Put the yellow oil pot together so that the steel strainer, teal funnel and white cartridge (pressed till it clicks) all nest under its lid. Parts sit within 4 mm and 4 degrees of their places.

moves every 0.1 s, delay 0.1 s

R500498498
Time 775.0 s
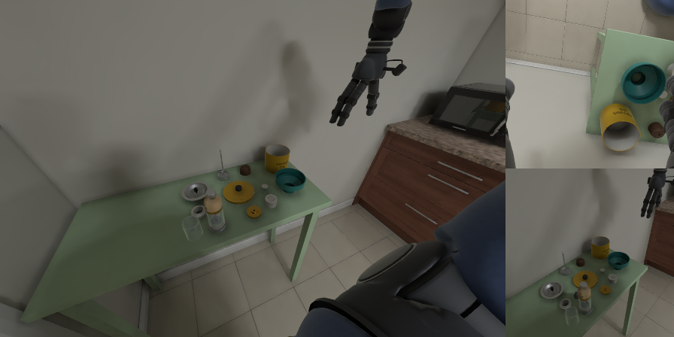C536 R588551397500600499413500451152t500408677i515590678m485590678e634456296

B499502506
B495508521
B491514538
R496497497 B489518549
B489518549
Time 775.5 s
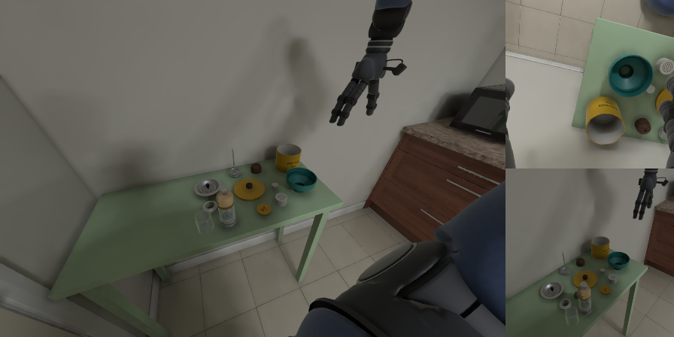C536 R587551396500600499413499451152t500408677i515590678m485590678e633456295

B491515538
B495508521
hold
hold
hold
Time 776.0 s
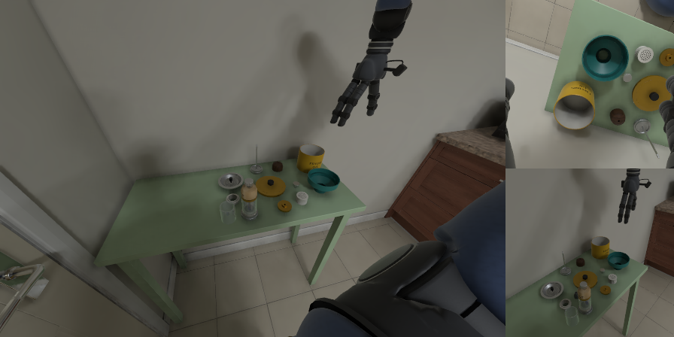C536 R588552397500600499413499451152t500408677i515590678m485590678e634456296

hold
hold
hold
hold
hold
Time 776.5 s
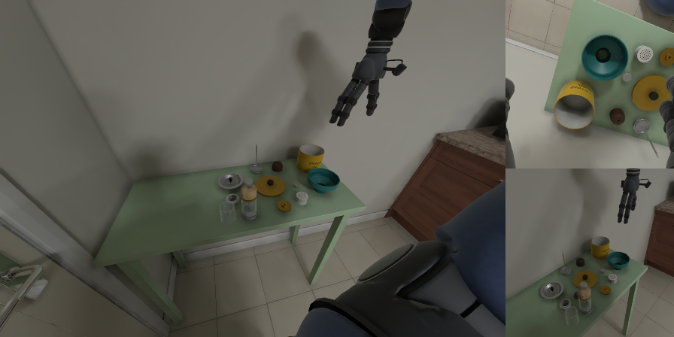C536 R588551397500600499413500451152t500408677i515590678m485590678e634456296

hold
R497508498500501500500t500502500i500498500m500498500
R494518497500502500500t500505500i500495500m500495500
R492530497500503500500
R491538497501503500500t500504500i500496500m500496500
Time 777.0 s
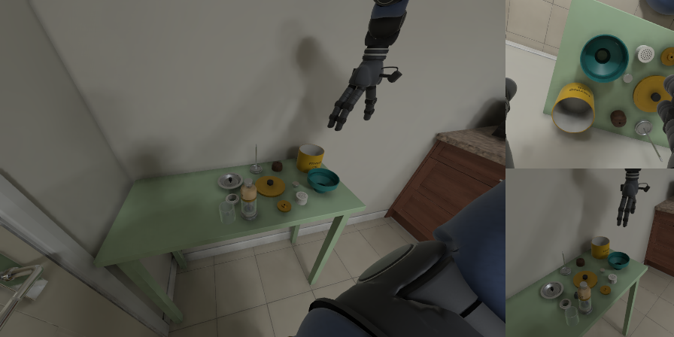C536 R586559396500600499412500453150t500413677i515586678m485586678e637460299

R489544497501503500500t500503501i500498501m500498501e516523516
R488545496501504500500t500512504i500491503m500491503e504510513
R487545496501505501500t500502501i500498501m500498501e503509514
R488545495501505501500t500509502i500492501m500492501
R489547496501504501500t500515502i500487502m500487502
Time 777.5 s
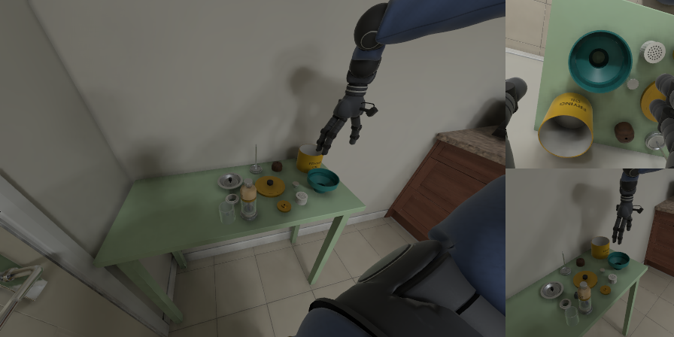C536 R580584395500600500408500460137t500420679i515580680m485580680e641468308

R491547497500504501500t500495498i500504498m500504498
R491542497501504500500
R492536497501503500500t500487496
R494526497
R497517498501501500500
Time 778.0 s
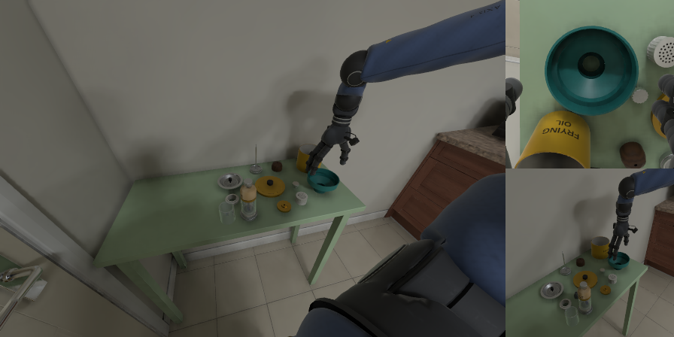C536 R576606394500600500406500466144t500416677i515583678m485583678e645479318

R499507498
hold
hold
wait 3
R499498498
R499497498
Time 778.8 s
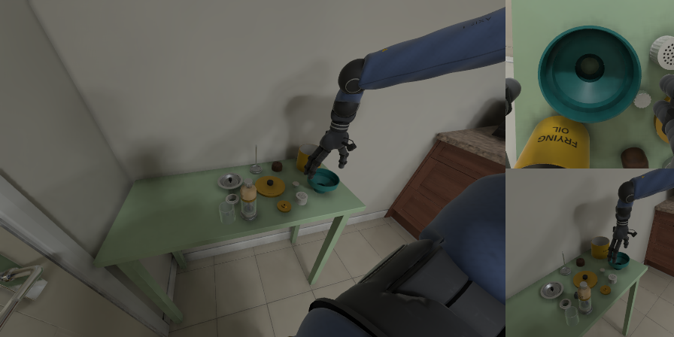C536 R575608394500600501406501466145t500415676i515583678m485583678e645480319

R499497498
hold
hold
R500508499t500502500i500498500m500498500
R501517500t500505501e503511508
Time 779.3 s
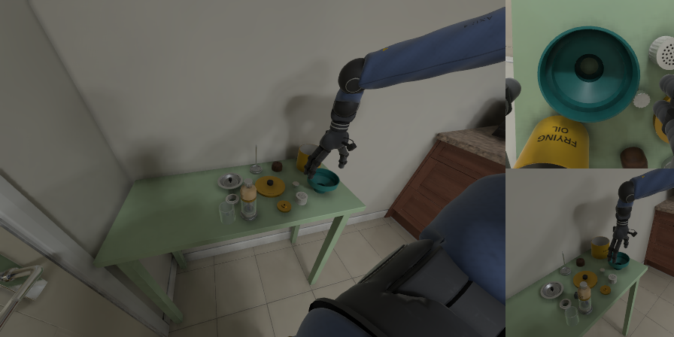C536 R575609394500600501406501466145t500415676i515583678m485583678e645481320

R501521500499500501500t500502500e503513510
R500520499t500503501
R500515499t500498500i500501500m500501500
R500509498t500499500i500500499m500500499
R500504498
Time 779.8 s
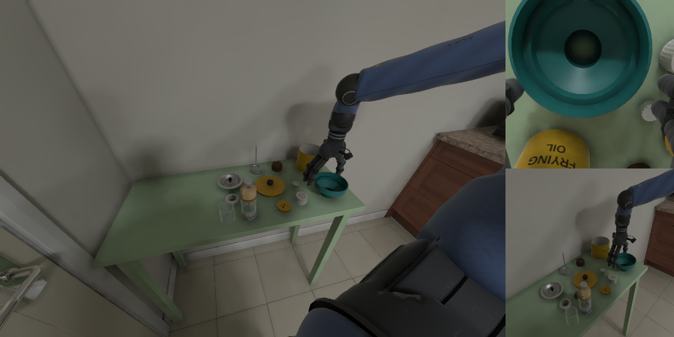C536 R576619394500600499406499466141t500417677i515581678m485581678e646486324

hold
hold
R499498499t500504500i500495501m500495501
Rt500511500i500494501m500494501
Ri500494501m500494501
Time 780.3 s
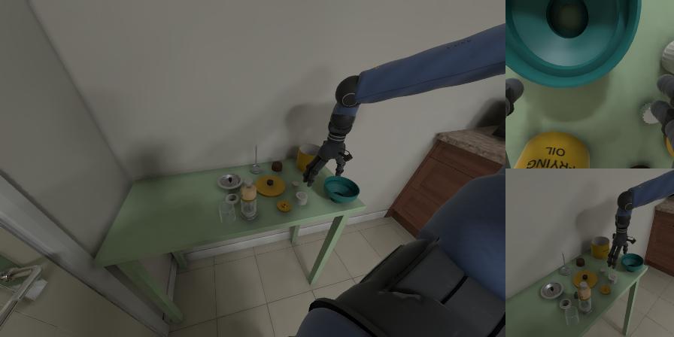C536 R576619394500600500406499466133t500422677i515577678m485577678e646486324

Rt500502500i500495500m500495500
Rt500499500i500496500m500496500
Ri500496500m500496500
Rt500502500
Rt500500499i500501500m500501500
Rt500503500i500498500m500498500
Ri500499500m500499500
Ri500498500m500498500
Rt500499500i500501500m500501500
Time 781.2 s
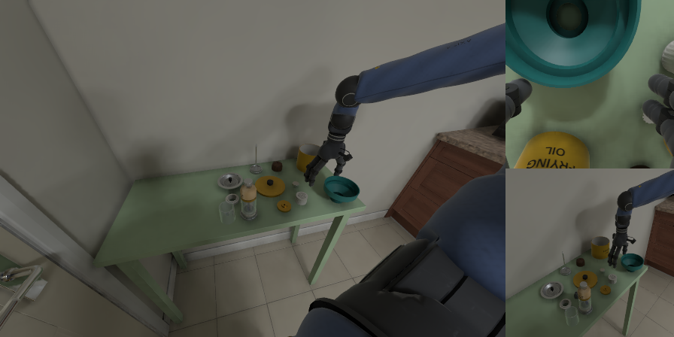C536 R576619394500600500406499466120t500428677i515570678m485570678e646486324

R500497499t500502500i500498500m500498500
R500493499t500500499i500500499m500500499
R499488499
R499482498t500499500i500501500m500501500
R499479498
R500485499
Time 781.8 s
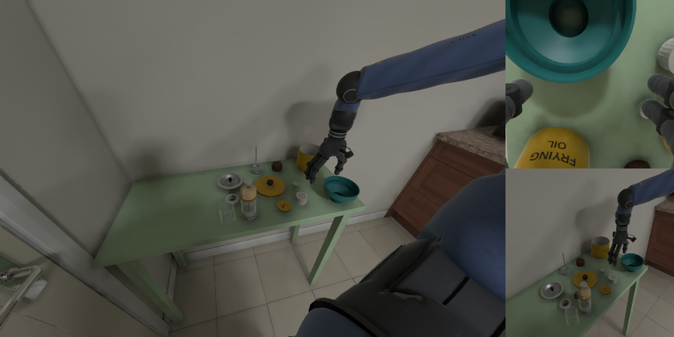C536 R576614394500600500406499466120t500428676i515570678m485570678e646483321

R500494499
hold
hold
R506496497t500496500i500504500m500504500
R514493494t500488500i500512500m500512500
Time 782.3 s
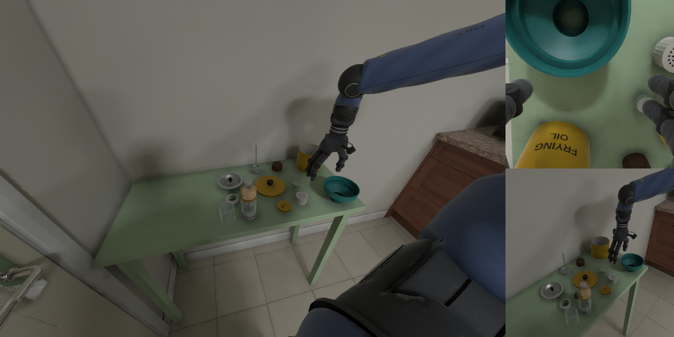C536 R577612394500600499406499466122t500427677i515571678m485571678e646482319

R520491492t500488500i500512500m500512500
R522490492
R519491493
R513494495
R506496497
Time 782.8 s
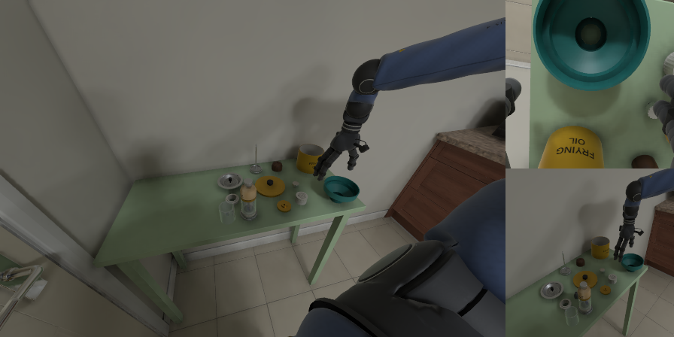C536 R586608391499600500406499466146t500415677i515583678m485583678e650481310

hold
R500498499501500499500
hold
hold
B499501500
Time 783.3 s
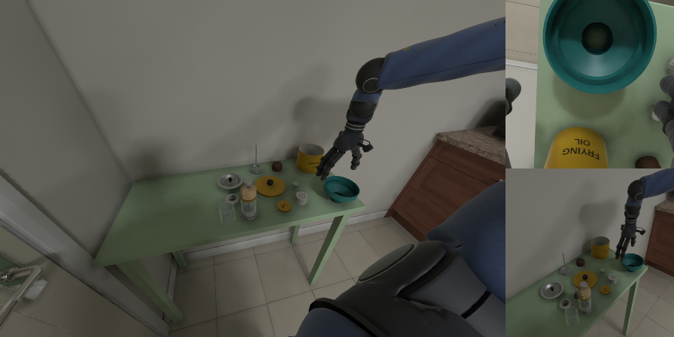C536 R587608391500600500406500466146t500415677i515583678m485583678e650481310

B491503500
B479507500
B472509501
B475508500
B486505500
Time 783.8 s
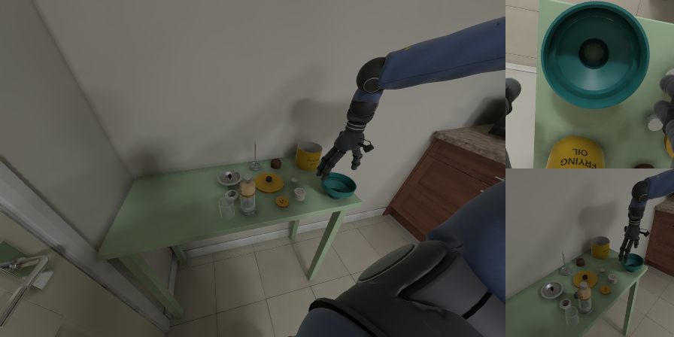C536 R587607390500600501406500466146t500415677i515583678m485583678e651480308

hold
hold
hold
hold
hold
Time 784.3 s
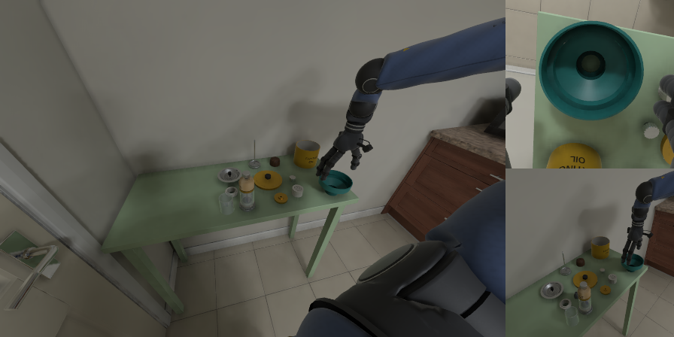C536 R587608391500600500406500466146t500415677i515583678m485583678e650480309

hold
hold
hold
hold
R500507497t500502500i500498500m500498500
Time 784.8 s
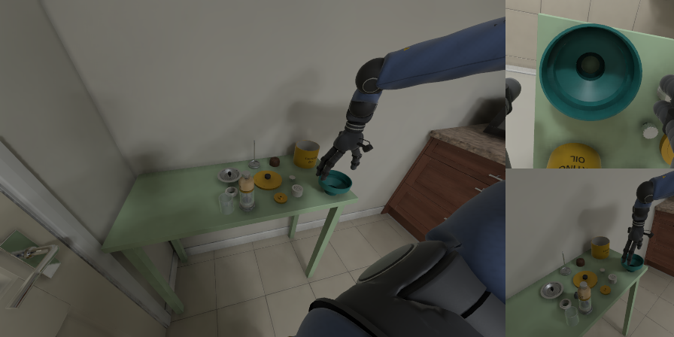C536 R587608391500600500406500466146t500415677i515583678m485583678e650481310

R500517497t500504501i500497501m500497501
R500522498t500502500i500498500m500498500
R500521499t500502501i500498501m500498501
R500516498t500500499i500500499m500500499
R499509498t500501500i500499500m500499500
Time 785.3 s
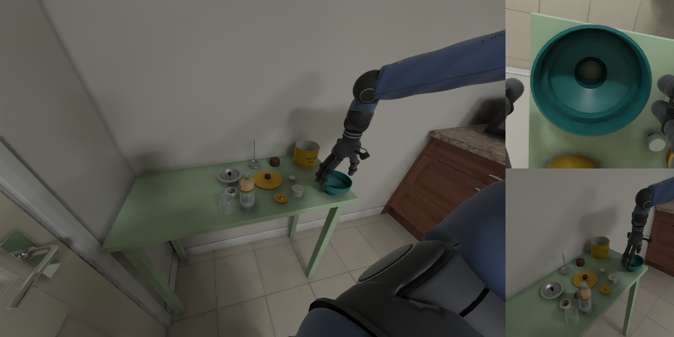C536 R587617391500600500406500466140t500418677i515581679m485581679e652486314

R499503498t500505501i500496501m500496501
Rt500499500i500501500m500501500
hold
Rt500501499i500498499m500498499
Rt500508500i500494500m500494500
Rt500503500i500498500m500498500
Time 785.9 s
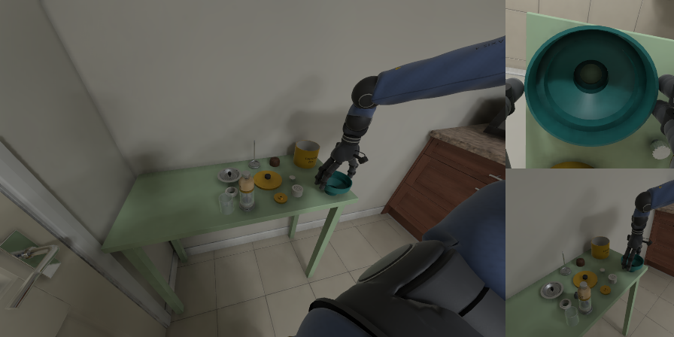C536 R587619391500600500406500466133t500422677i515577678m485577678e653487314

Rt500501500i500498500m500498500
Rt500501500i500496500m500496500
Ri500496500
Rt500503500i500496500m500501500
Rt500501500i500499500m500499500
Rt500504501i500498501m500497501
Rt500505501i500496501m500495501
Rt500507501i500495501m500495501
R499494499
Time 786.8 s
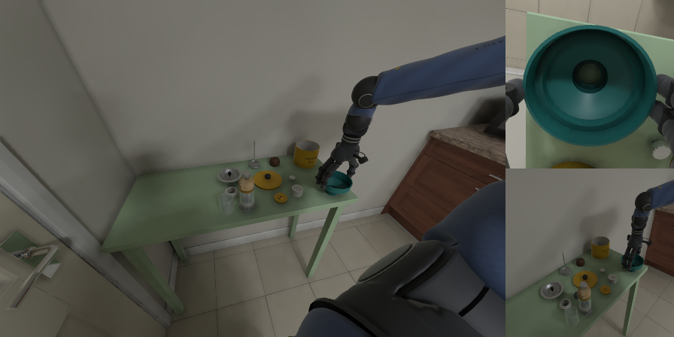C536 R587619391500600500406500466127t500424677i515574679m485574678e653487314

R499488499
R499481498
R499478498m500495501
R500484499
R500493499
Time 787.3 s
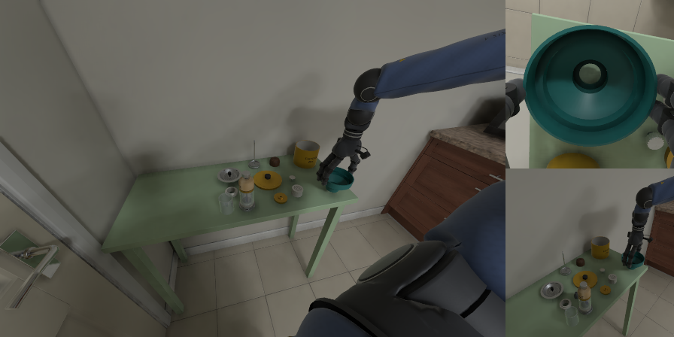C536 R587612391500600501406500466127t500425677i515574678m485574678e652483311

hold
hold
hold
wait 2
R500498498
hold
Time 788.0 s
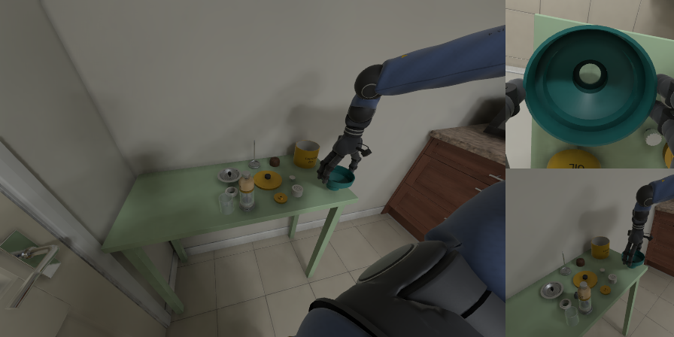C536 R587612390500600500406500466127t500425677i515574678m485574678e652483311

hold
hold
R496491506
R493483515
R490475524e484489515
R488470530
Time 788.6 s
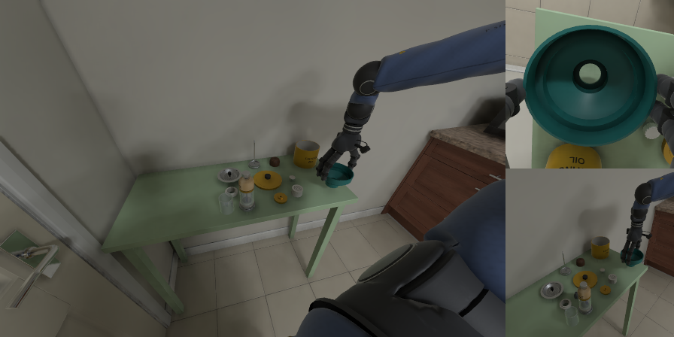C536 R586608395500600500406500466127t500425677i515574678m485574678e648480314

R486465535500500500500
R486464535
R487466533
R488469529
R491477522
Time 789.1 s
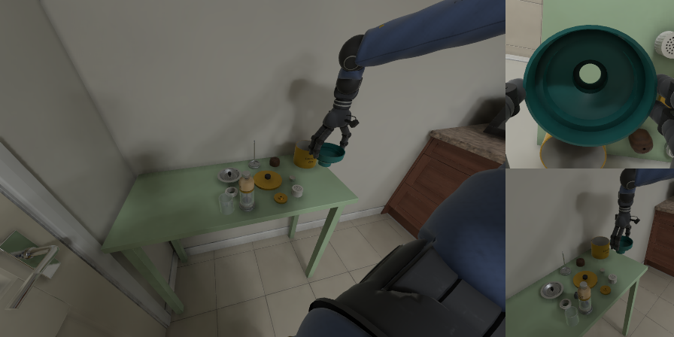C536 R579589415500600499406500466127t500425677i515574678m485574678e634471323

R494484514
R497491506
hold
hold
hold
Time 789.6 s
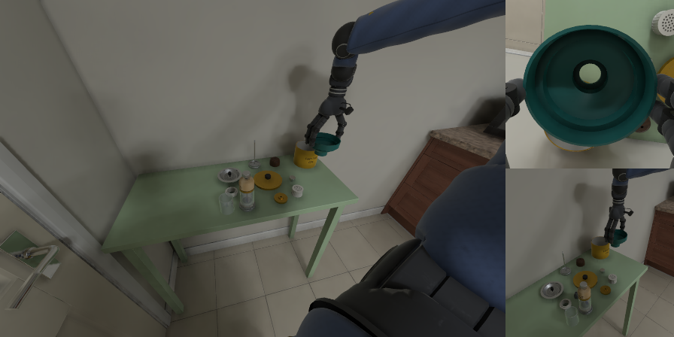C536 R577585419500600500406500467127t500425677i515574678m485574678e631469325

R498499508
R496500519
R494501529
R493502536
R493504539
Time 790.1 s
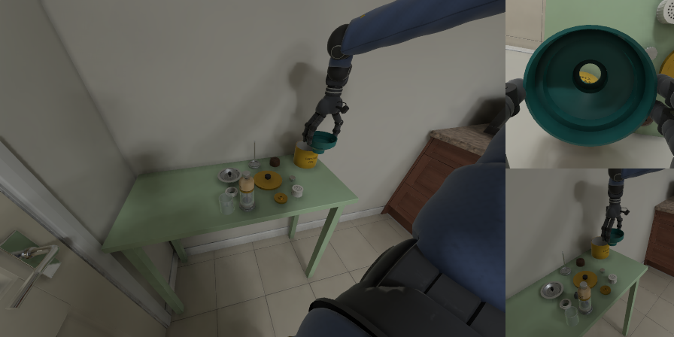C536 R575586429500600500406500467127t500425677i515574678m485574678e623469334

R492506540
R493511538
R493516534
R496523520
R499526507
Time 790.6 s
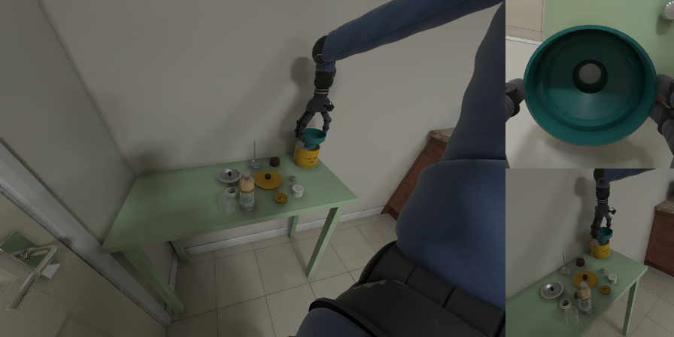C536 R572594449500600499406500467127t500425677i515574678m485574678e611473349

R500522499
R500515497
R499509498
R499507499t500504501i500496501m500496501
R500504499t500501500i500499500m500499500
